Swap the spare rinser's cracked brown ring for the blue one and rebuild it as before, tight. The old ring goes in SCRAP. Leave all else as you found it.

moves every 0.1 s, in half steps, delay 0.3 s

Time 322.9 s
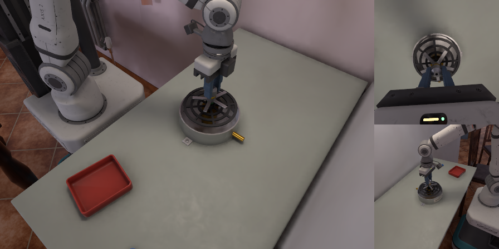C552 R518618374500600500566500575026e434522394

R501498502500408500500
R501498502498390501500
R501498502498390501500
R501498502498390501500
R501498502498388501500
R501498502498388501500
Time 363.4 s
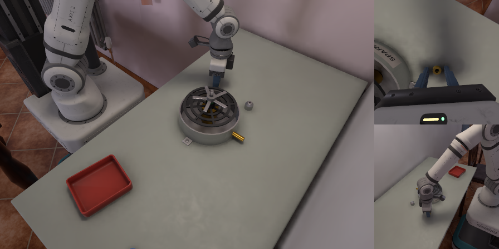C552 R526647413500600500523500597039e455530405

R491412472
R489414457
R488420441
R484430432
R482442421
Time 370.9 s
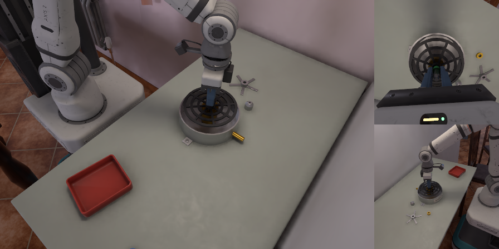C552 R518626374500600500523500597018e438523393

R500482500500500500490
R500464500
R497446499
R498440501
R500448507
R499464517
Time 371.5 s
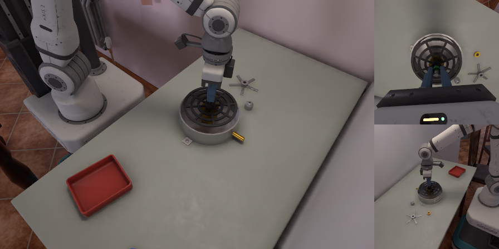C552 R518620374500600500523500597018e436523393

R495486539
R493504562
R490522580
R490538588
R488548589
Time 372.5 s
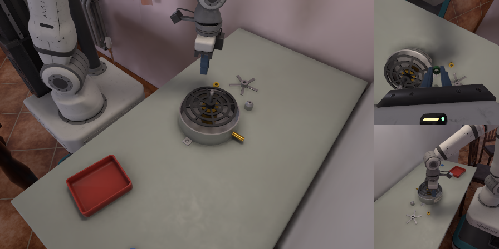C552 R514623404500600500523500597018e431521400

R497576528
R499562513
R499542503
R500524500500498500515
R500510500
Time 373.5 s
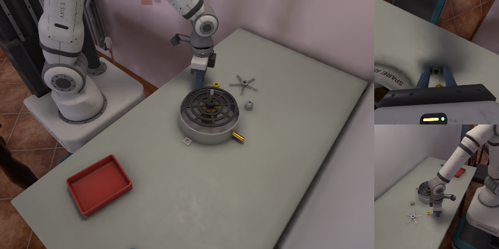C552 R512648416500600500523500597033e445526405

R501454497
R501428490
R501410480
R504404462
R506408443500502500500
R510420424
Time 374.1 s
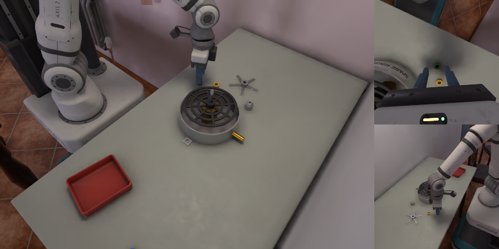C552 R512639415500600500523500597041e440524404

R510434412
R512448404
R511460400
R510478402
R510496412
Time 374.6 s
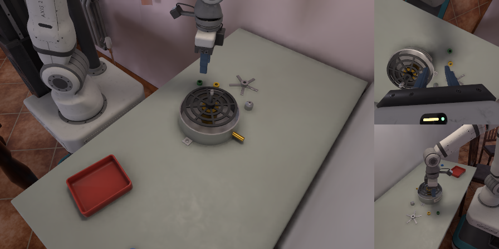C552 R514616399500600501523499597041e429521399

R510518441
R506536470
R502556489
R501572497
R500566500
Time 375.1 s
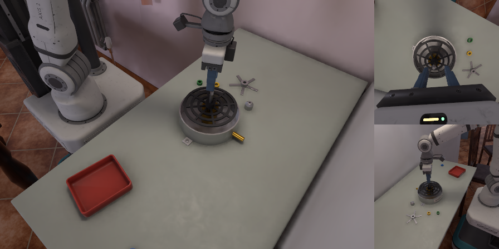C552 R517612375500600501523499597041e432522394

R498548501499500498479
R498524501
R500508500500500500500
hold
hold
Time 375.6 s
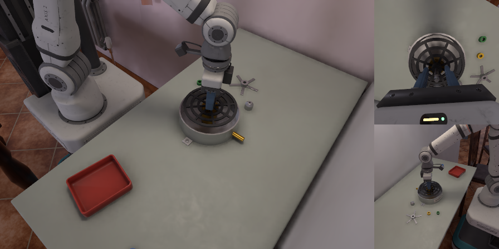C552 R518628374500600500523500597041e438523393

hold
hold
R500482500500500500490
R500462500
R498442501
R500432500
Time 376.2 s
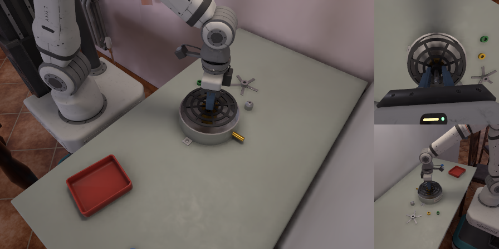C552 R518628374500600500523500597026e439524392

R500432500
R498440497
R491456479
R483472459
R472488432
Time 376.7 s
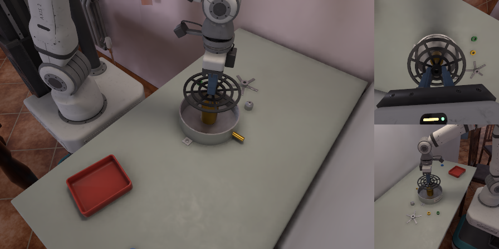C552 R518612374500600500523500597026e433522394

R464500411
R461514404
R462528405
R463542410
R465552413
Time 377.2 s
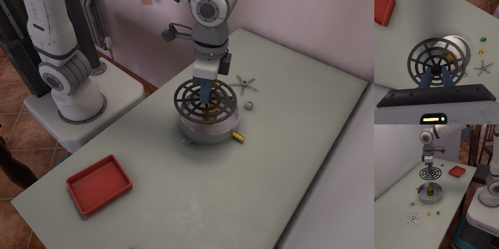C552 R511608357501600501523499597026e429521392

R469564423498500501500
R472578432
R479590449
R486594464
R492586481
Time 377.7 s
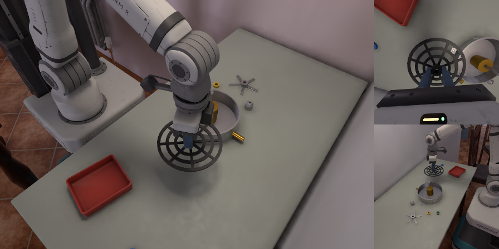C552 R503619336500600501523499597026e432523384

R497572492
R499548498
R500526500
R500510500
R500502500
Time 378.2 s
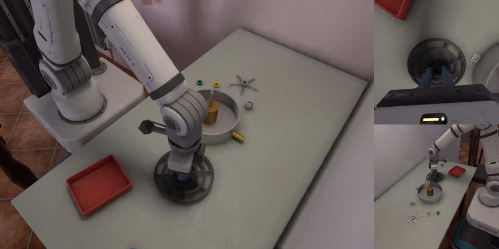C552 R499644327500600500523500597026e442528374

hold
hold
R500500500500500500515
hold
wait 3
R500496500500500500522
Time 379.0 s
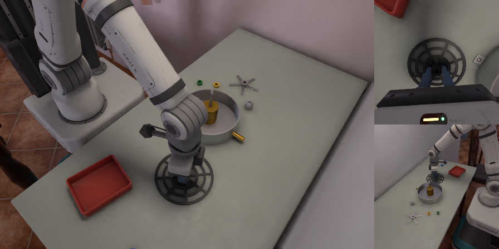C552 R499646327500600500523500597027e443528373

R500480500
R499458503
R503430512
R510412522
R517408544
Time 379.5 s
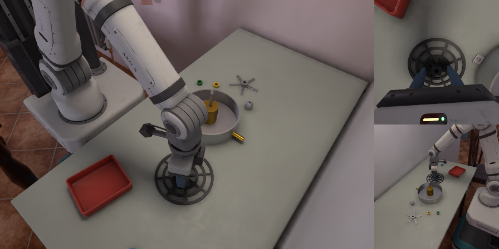C552 R499645327500600500523500597058e442528373

R524416563
R531428577
R535440587
R537454593
R539464596
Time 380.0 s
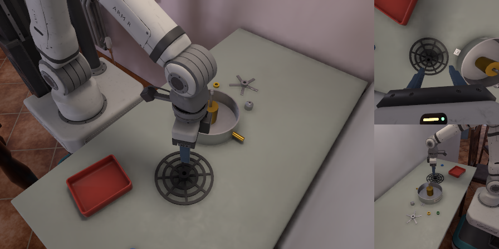C552 R502625334500600500523500597062e433523384

R542476597
R541488595
R531504577
R522520552
R512542526
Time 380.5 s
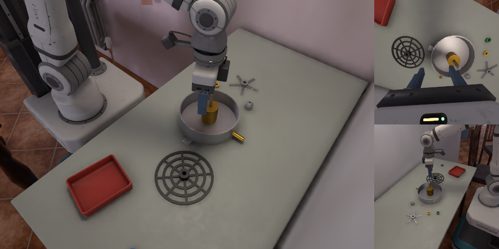C552 R513611362500600499523501597062e430521392

R504562509
R500576500
R500578500
R500566500
R500546500499500498460
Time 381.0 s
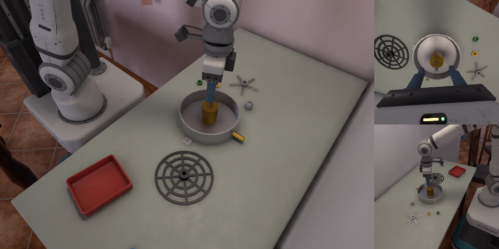C552 R518619374500600500523500597062e435522394

R500526500500500500460
R500510500500500500460
R500502500500500500460
R500500500500500500490
R500500500500500500490
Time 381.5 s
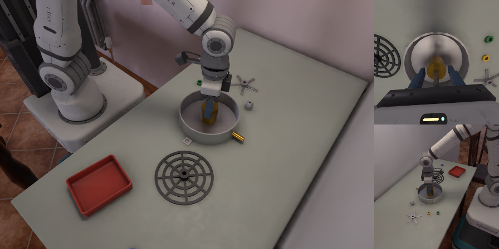C552 R518634374500600500523500597054e442524392

R500500500500500500490
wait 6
R500500500500454500500
R500500500500410500500
R500500500500392500500
R500498500500392500500
R500498500500392500500
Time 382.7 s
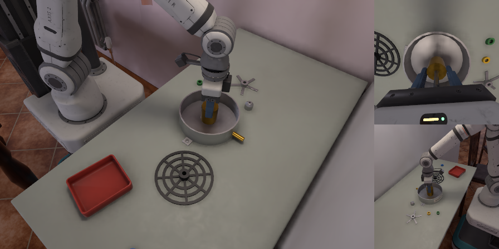C552 R518634374500600500511500599048e442524392

R500498500501392502500
R500498500499394503500
R500498500498394501500
R500498500501392502500
R502498499501392502500
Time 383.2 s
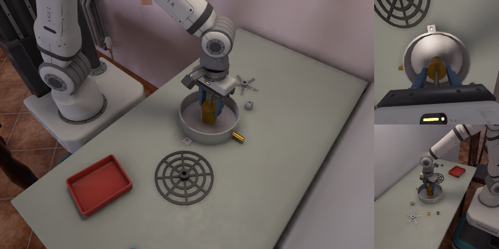C552 R518634374501600500428500569048e442524392

R502498499498394501500
R502498499498394501500
R502498499498392501500
R502498499498398501510
R502498499498430501508
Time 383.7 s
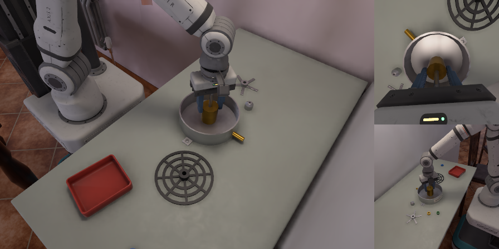C552 R518634374500600500406501467048e441524392

R502498499498464501500
R500498500498486501500
hold
hold
hold
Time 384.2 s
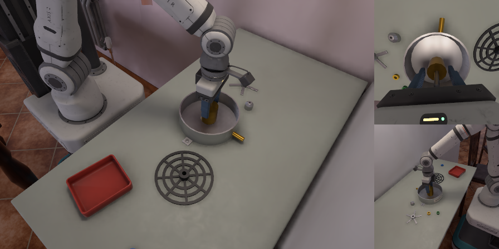C552 R518634374500600500453500412058e441524392

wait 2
R500500500500546500500
R500502500500592500500
R500502500500606500500
R500500500500608500500
R500500500502608499500
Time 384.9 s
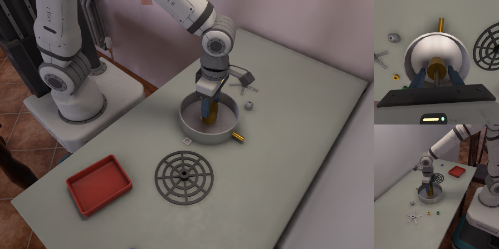C552 R518634374500600500443500418056e441524392

R500500500502608499500
R500500500500608500500
R500500500500608500500
R500500500500608500500
R500500500500608500500
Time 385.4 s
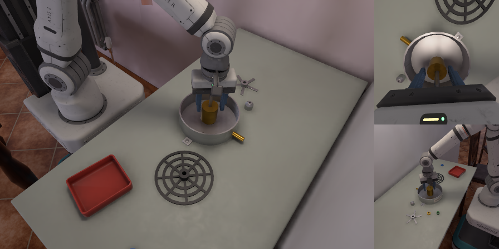C552 R518634374500600501400500505056e442524392

R500500500500608500500
R500500500500610500500
R500500500500610500500
R500500500500608500500
R500500500500608500500
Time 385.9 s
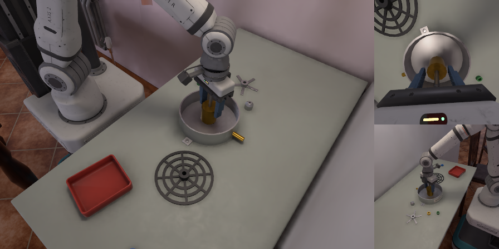C552 R518634374500600500452500588056e442524392

R498500501499608498500
R498500501499608498500
R500498500500608500500
R502500499502608499500
R500500500502608499500
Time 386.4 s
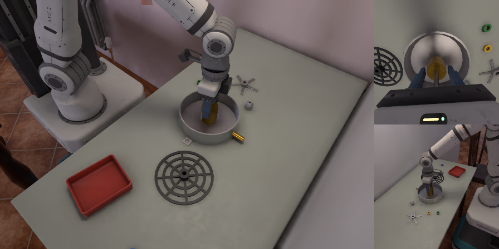C552 R518634374500600500551500586056e442524392

R498500501500608500500
R500500500500608500500
R500500500500608500500
R500498500499608498500
R500500500499608498500
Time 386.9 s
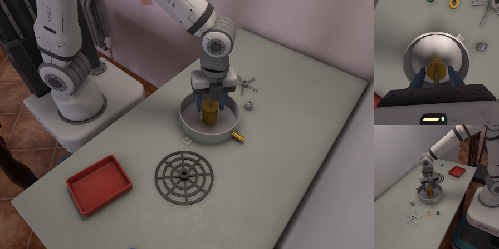C552 R518634374500600500599500512056e442524392

R500500500500608500500
R500500500500608500500
R500500500499602498460
R498500501499572498460
R500498500502536499460
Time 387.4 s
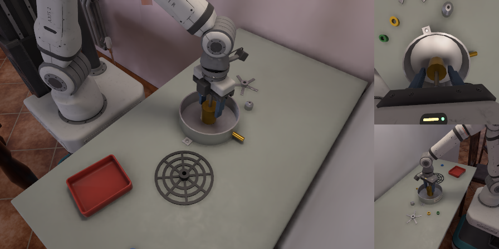C552 R518634374500600500562500422056e442525392

R500498500500514500490
R500498500500504500490
R500500500500500500490
hold
hold
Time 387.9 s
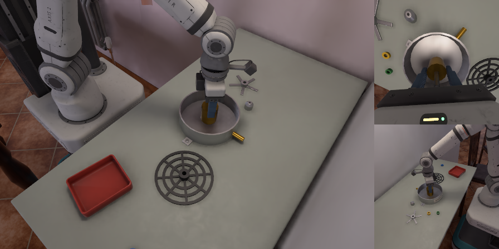C552 R518634374500600500501500400048e442524392

hold
R500498500500454500500
R500498500500408500500
R500498500500392500500
R500498500501392502500
R500498500501392502500
R500498500500392500500
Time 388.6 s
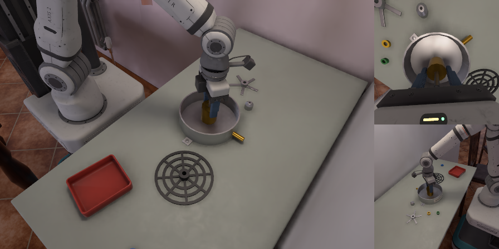C552 R518634374500600500524500403048e442524392

R500498500500392500500
R500498500498392501500
R502498499498392501500
R502498499499390503500
R502498499499390503500
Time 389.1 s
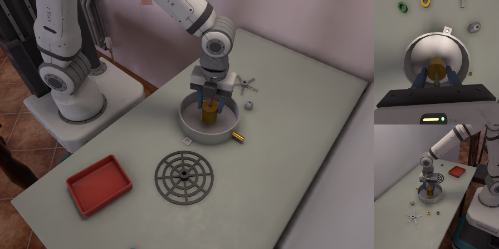C552 R518634374500600500595500470048e441524392

R502498499499392503500
R502498499498392501500
R502498499498392501500
R502498499498392501500
R503498501498392501500
